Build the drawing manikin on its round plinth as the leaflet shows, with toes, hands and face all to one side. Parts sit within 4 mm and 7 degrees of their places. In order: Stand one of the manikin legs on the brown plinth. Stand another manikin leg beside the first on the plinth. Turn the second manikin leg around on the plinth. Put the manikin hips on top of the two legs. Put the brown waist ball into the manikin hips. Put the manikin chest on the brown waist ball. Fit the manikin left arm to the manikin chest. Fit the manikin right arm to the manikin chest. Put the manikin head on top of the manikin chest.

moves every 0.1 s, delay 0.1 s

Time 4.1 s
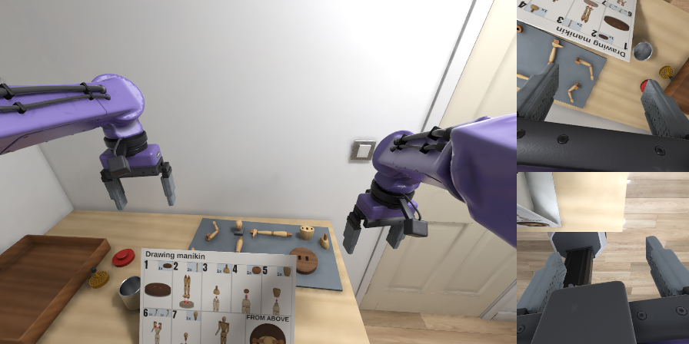C531 R562599331500600499599500513094e538516252 L439579344500600500401500487094e433521256 E492530

B521500497
B506500497
B500500493
B499500486
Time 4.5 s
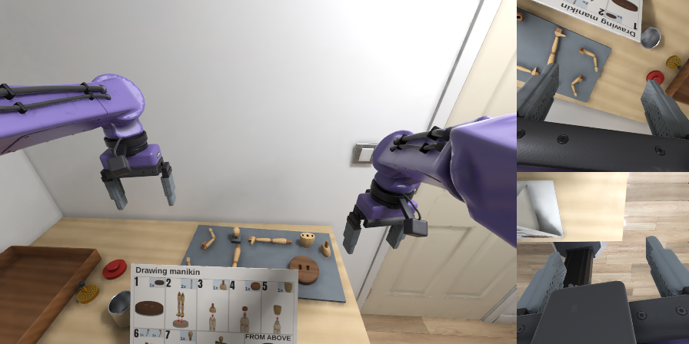C531 R562599331500600499599500513094e537516255 L439579345500600500401500487094e433521260 E492530

B500500477
R502502505 B500500469
L502501504 B500500462
R502500499 B500500455
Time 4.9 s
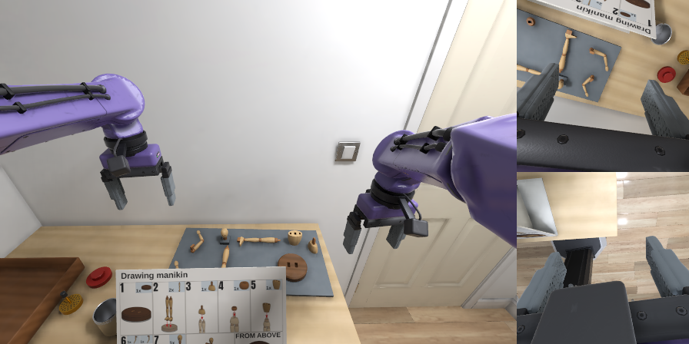C531 R562599331500600500599500513094e537516256 L439579345500600500401500487094e432521259 E492530

L502498497 B500500448
B500500442
L501500500 B500500437
B500500433
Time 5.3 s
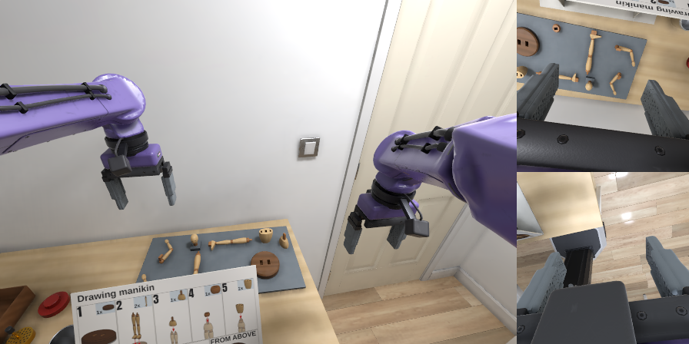C531 R562599331500600500599500513094e536516257 L439578345500600500401500487094e432521260 E492530

B500500428
B500500424
R502499498 B500500421
L501499499 B500500419
